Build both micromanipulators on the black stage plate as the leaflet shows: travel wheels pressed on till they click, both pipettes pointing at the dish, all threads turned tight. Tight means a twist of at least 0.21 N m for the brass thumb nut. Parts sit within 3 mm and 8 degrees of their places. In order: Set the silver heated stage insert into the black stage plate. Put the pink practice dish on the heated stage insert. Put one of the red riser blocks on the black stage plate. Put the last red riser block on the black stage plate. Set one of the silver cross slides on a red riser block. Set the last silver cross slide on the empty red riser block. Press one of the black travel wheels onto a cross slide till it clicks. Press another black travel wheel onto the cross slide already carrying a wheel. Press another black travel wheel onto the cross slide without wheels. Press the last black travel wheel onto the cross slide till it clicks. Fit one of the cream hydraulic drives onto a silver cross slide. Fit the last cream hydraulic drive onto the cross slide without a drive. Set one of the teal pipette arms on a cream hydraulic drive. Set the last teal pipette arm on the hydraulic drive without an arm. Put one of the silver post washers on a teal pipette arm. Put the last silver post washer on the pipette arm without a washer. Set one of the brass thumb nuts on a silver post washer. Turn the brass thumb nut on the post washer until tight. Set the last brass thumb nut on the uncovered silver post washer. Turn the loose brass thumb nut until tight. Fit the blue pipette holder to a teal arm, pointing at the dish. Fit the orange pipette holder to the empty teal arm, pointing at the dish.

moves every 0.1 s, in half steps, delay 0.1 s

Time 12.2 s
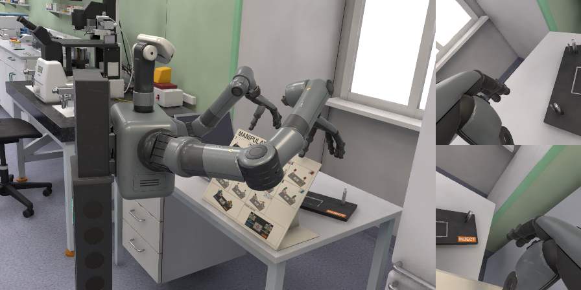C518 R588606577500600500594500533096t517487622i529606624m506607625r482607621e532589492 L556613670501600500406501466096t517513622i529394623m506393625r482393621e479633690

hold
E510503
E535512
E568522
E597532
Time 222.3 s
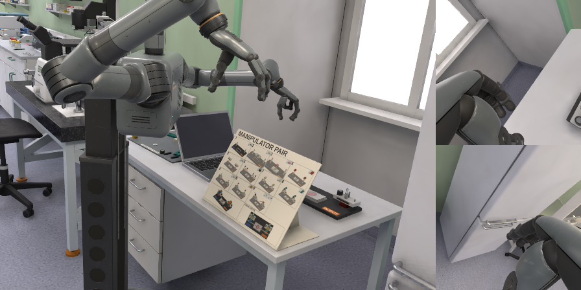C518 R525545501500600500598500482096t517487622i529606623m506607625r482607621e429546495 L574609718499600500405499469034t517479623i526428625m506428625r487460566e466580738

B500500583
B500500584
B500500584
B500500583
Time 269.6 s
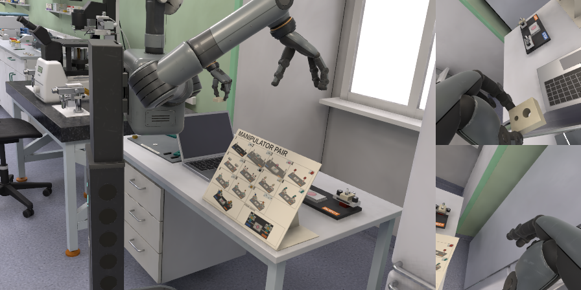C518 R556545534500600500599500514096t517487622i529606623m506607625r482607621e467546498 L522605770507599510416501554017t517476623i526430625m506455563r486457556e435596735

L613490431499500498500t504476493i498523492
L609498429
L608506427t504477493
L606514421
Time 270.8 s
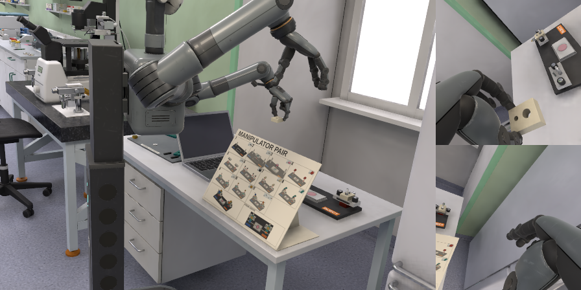C518 R556545534500600500599500514096t517487622i529606623m506607625r482607621e467546498 L585618716508599509416501555016t516476623i526430625m506455563r486457556e478598721

L559558396t506478494i498522493
L551566397
L544570397
L533580405
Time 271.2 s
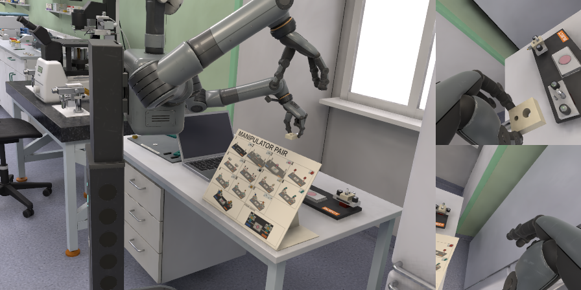C518 R556545534500600500599500514096t517487622i529606623m506607625r482607621e467546498 L596631693508599509417502555017t517476623i526430625m506455563r486457556e487602709

L522584418
L512580445
L505564472
L500538490
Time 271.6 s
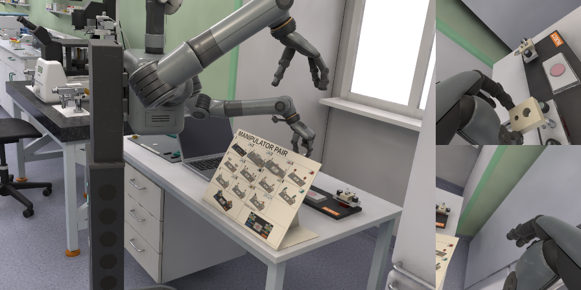C518 R556545534500600500599500514096t517487622i529606623m506607625r482607621e467546498 L600646681508599509417502555017t517476623i526430625m506455563r486457556e489606701

hold
L498502501
hold
L500500500
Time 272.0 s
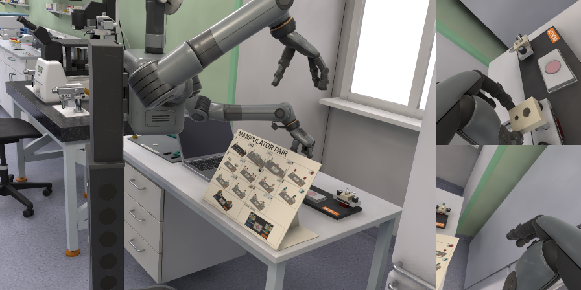C518 R556545534500600500599500514096t517487622i529606623m506607625r482607621e467546498 L600649681508599509417502555017t517476623i526430625m506455563r486457556e489606701

L503498500500508500500
L503498500498516501500
L502496503497520500500
L501496502497518500500t503477493
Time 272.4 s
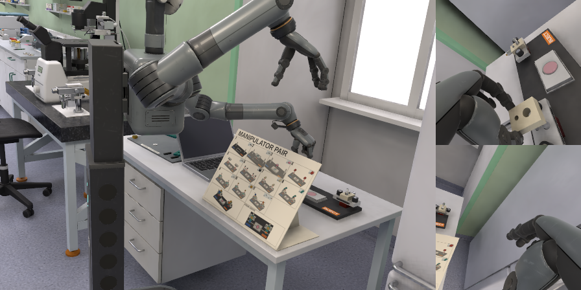C518 R556545534500600500599500514096t517487622i529606623m506607625r482607621e467546498 L600649681509599507423502563017t517476623i526430625m506455563r486457556e490604701

L503496500498512501500
hold
hold
hold
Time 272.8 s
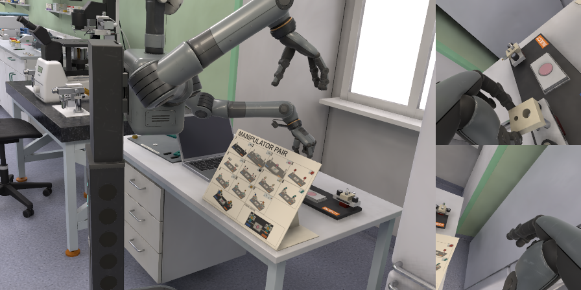C518 R556545534500600501599500514096t517487622i529606623m506607625r482607621e467546498 L601648681509599506426502567016t516476623i526430625m506455563r486457556e492603701

L498502501497496500500
L497506500497492500500
L497514500
L499520498
L500522500
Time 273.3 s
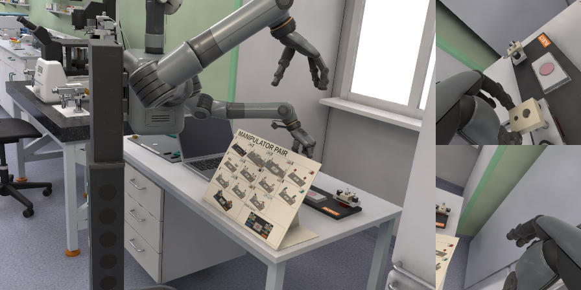C518 R556545534500600500599500514096t517487622i529606623m506607625r482607621e467546498 L600651681509599505424503565016t516476623i526430625m506455563r486457556e491604700

L500520500
L500518500
L500518500
L498524501
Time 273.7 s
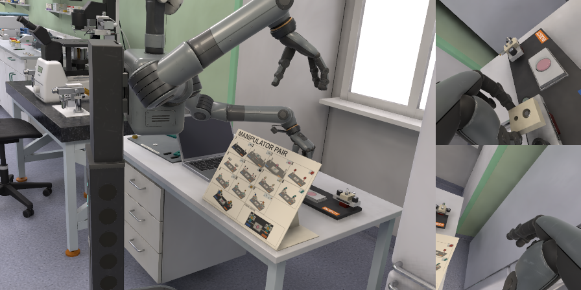C518 R556545534500600500599500514096t517487622i529606623m506607625r482607621e467546498 L600656681508600505424503565016t516476623i526430625m506455563r486457556e491605699

L500526500t506478493
L500520500
L500512500t504483496i498517495
Lt500494499i499506499
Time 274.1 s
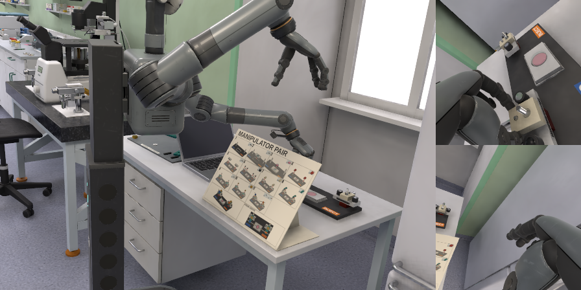C518 R556545534500600500599500514096t517487622i529606623m506607625r482607621e467546498 L600660681509600505424503565017t517476623i526430625m506455563r486457556e491605698

L500502500t499500500i500499500
Lt499501500i500499500
Lt500501500i500498500
Lt500502500i500498500
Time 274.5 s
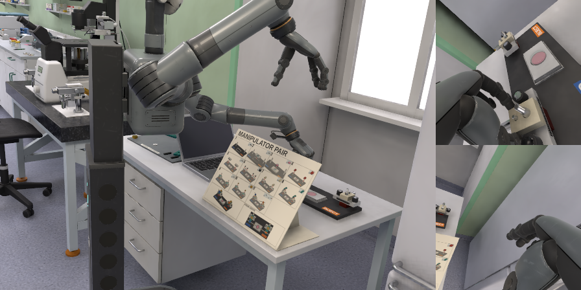C518 R556545534500600500599500514096t517487622i529606623m506607625r482607621e467546498 L600660681509599505424503565020t515478623i526427625m506455563r486457556e491605698

Lt501506500i501495500m500500502r500501502
Lt501507500m500501506r500501505
Lt501506500i500499500m500502507r500501505
Lt501504500m500501507r500501505
L500498500m500500505r500501505
